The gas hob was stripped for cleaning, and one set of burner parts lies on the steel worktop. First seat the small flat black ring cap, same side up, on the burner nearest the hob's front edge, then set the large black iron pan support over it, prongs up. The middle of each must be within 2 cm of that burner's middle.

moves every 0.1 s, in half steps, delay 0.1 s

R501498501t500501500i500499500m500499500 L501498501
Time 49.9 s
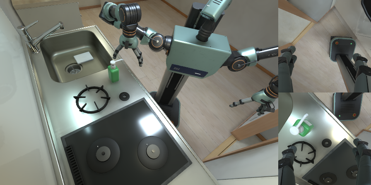C554 R502618388500600500598500478126t500425646i512574647m488574647e471593453 L668643335500600500403500522126t500575645i512426647m488426647e724569389

R498514490t500509500i500491500m500491500
R494536475t500512500i500488500m500488500
R490556461t500511500i500489500m500489500 L499500501
R489564451t500508499i500490499m500490499e471584432
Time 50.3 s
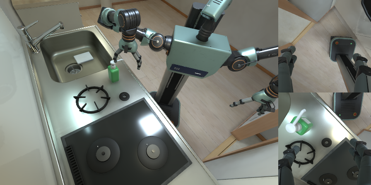C554 R501625382500600500598500478109t500436646i512562647m488562647e466603444 L668643336500600500403500522126t500575645i512426647m488426647e725569389

R490564452t500507500i500489500m500489500e486546462
R492560459t500506500i500489500m500489500e503484503
R495540476t500506500i500495500m500495500e508456518
R498514490t500507500i500496500m500496500e506472511
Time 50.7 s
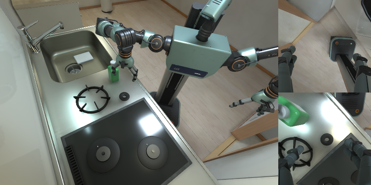C554 R498638374500600501598500478090t500444646i512551647m488551647e465604441 L667643335500600500403500522126t500575645i512426647m488426647e724568389

Rt500508500i500497500m500497500e503492503
Rt500500501i500496500m500496500
Rt500511500i500487499m500487499
Rt500502500i500499500m500499500
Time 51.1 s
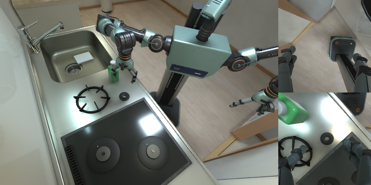C554 R498638373500600500598500478080t500449646i512546647m488546647e466603442 L667643335500600500403500522126t500575645i512426647m488426647e725569388

Rt500508499i500494500m500494500
R504496504t500498499i500505500m500505500e503488506
Re504486507
hold
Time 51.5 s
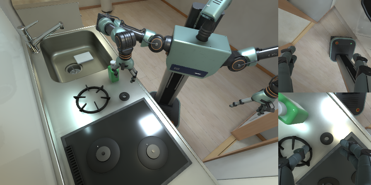C554 R499638373500600500598500478075t500453645i512545647m488545647e466601442 L667643335500600500403500522126t500575645i512426647m488426647e724568389

R500498503
Rt500499500
hold
R500494503e500494500 L501494501
R500486503e500486500 L501486501e500490500
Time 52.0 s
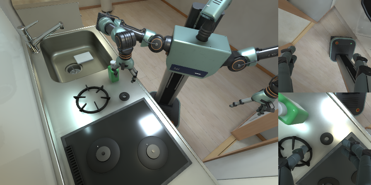C554 R499638373500600500598500478078t500452645i512547646m488547646e466601442 L667642335500600500403500522126t500575645i512426647m488426647e724568389

R501478501e500478500 L501478501e503482500
R501470501e500472500 L500472503e501474499
R501464501e500466500 L500464503e501464499
R501458501e503450503 L500458503e499458501
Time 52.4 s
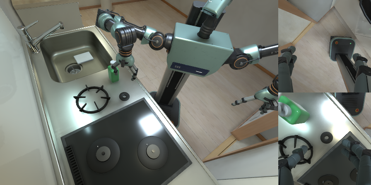C554 R499631373500600500598500478078t500452645i512547646m488547646e466595443 L668636335500600500403500522126t500575645i512426647m488426647e724562389

R501450501e512420514 L501448501e495448506
R501446501e516406518 L501446501e490444507
R500448503e512424511 L501450501e495448506
R501454501e503450503 L500456503e499458501
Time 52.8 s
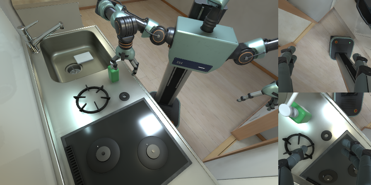C554 R499620373500600500598500478078t500451645i512547646m488547646e469577445 L668625336500600500403500522126t500575645i512426647m488426647e723551390

R501458501e499462499 L501458501e501460499
R501458501e499462499 L501458501e501460499
R500458503e497466497 L500460503e501460499
R500458503e500460500 L500458503e500460500
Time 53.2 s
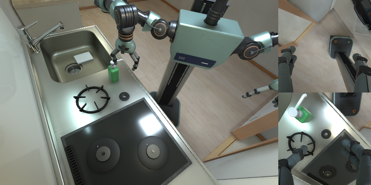C554 R499613373500600500598500478078t500451645i512547646m488547646e469571445 L668618335500600500403500522126t500575645i512426647m488426647e723544390

R501458501e500460500 L500458503e500460500
R501456501e500456500 L501456501e500458500
R501458501e499464499 L501458501e501460499
R500456503e500456500 L501456501e500458500
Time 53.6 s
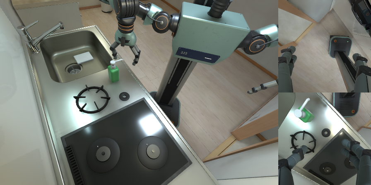C554 R499602373500600500598500478078t500451645i512547646m488547646e468560445 L668607335500600500403500522126t500575645i512426647m488426647e723533390

R503458503e500460500 L500458503e500458500
R503456503e500456500 L500456503e500458500
R500454503e501454501 L500456503e500456500
R500458503e499462499 L501458501e501460499
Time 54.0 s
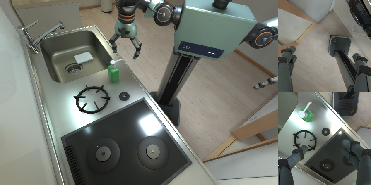C554 R499593373500600500598500478078t500451645i512547646m488547646e469550445 L667598335500600500403500522126t500575645i512426647m488426647e723524390

R500458503e500460500 L501458501e500458500
R501460501e499464499 L500460503e500462500
R501458501e499464499 L500460503e501462499
R503454503e501454501 L500454503e500458500
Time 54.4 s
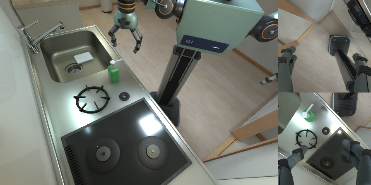C554 R499584373500600500598500478078t500451645i512547646m488547646e468542445 L667589335500600500403500522126t500575645i512426647m488426647e723515390

R502454504e503450503 L502454504e499456501
R500458503e500458500 L503456503e500458500
R500460503e497466497 L501460501e501460499
R501456501e499460499 L501458501e500458500
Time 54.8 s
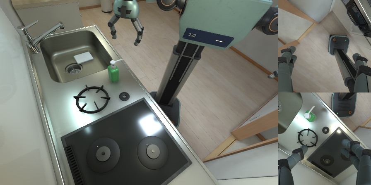C554 R499575373500600500598500478078t500451645i512547646m488547646e468532445 L668580335500600500403500522126t500575645i512426647m488426647e723506390

R501456501e500456500 L500456503e500458500
R500458503e499462499 L500458503e500460500
R502460504e496472496 L500460503e503462497
R503468503e485508483 L502468504e508472491
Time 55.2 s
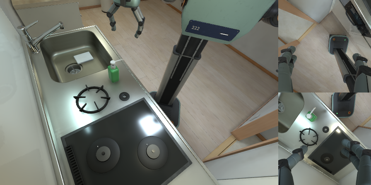C554 R499566373500600500598500478078t500451645i512547646m488547646e468525445 L667571335500600500403500522126t500575645i512426647m488426647e724497390

R500476503e485514483 L501476501e507478493
R500484500e494502492 L501486501e503486497
L500492503
R502496504 L502496504
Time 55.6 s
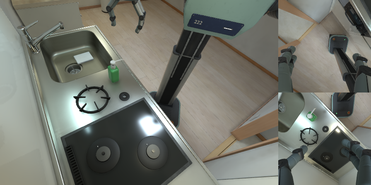C554 R499563373500600500598500478078t500451645i512547646m488547646e466525443 L667568335500600500403500522126t500575645i512426647m488426647e724493388

hold
hold
hold
hold
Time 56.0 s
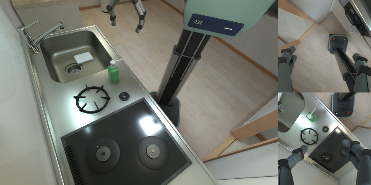C554 R499563373500600500598500478078t500451645i512547646m488547646e466525443 L668568336500600500403500522126t500575645i512426647m488426647e725494389

hold
R501500501499498499500
R504500501500496497500e497512497
R507500501501494496500
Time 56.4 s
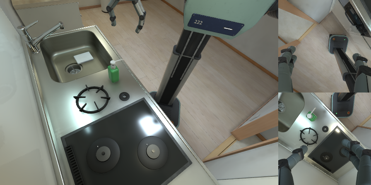C554 R499563373501600500598499480078t500451645i512547646m488547646e466527442 L667568335500600500402500522126t500575645i512426647m488426647e725494389

R508502500500492494500
R511504500500488492500 L503498503
R511504497498486490500
R513506495500486489500e497510494
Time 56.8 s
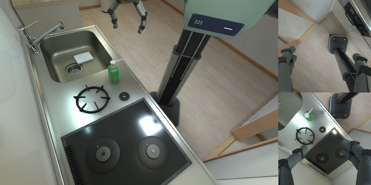C554 R501564372507600500599493487079t500451645i512547646m488547646e465530441 L668568335500600500402500522126t500575645i512426647m488426647e724493389

R515506495498484487500e500504494
R518506495498482484500e497510492
R520506494497480483500e497518489
R521506492497478483500e497518494
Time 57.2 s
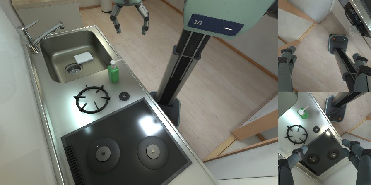C554 R505566370518598501598482501079t500451645i512547646m488547646e465532440 L667568335500600500402500522126t500575645i512426647m488426647e724493389

R522508491495476482500e495522490
R524508489495474479500e497526492
R527508489492474476500e497528489
R527506489491474475500e498530487
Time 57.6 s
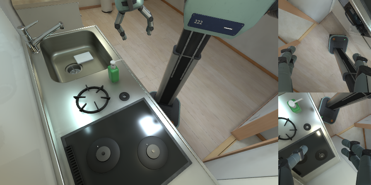C554 R510568367533594501592468520079t500451645i512547646m488547646e464537437 L667568335500600500403500522126t500575645i512426647m488426647e724493388

R528506491489472473500e498532487
R529504489486472474500e500532486
R531504488485472472500e500534489
R529502486482470469500e501536487
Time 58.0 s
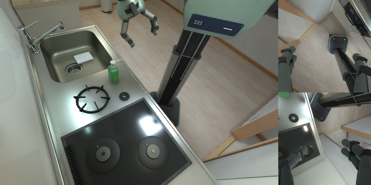C554 R517569365551586502577453543079t500451645i512547646m488547646e464544435 L667568335500600500402500522126t500575645i512426647m488426647e724493389

R529502486479472470500e504536487
R531502485478474468500e505538489
R528498485476474467500
R526498484473476464500
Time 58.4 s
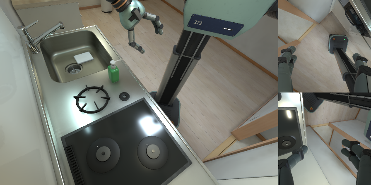C554 R524569361570571502553446565079t500451645i512547646m488547646e465553432 L667568335500600500403500522126t500575645i512426647m488426647e724493389

R528498482471478464500
R526496481468480464500
R522494480466482463500
R519494480462486462500
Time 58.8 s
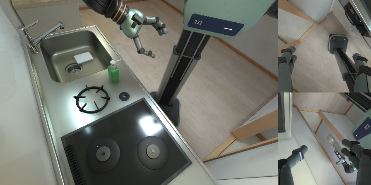C554 R530568356587549500527452584079t500451645i512547646m488547646e467564430 L667568335500600500403500522126t500575645i512426647m488426647e724494389

R518494478459490462500
R513494477461494463500
R509494476459498462500
R505496474458502463500
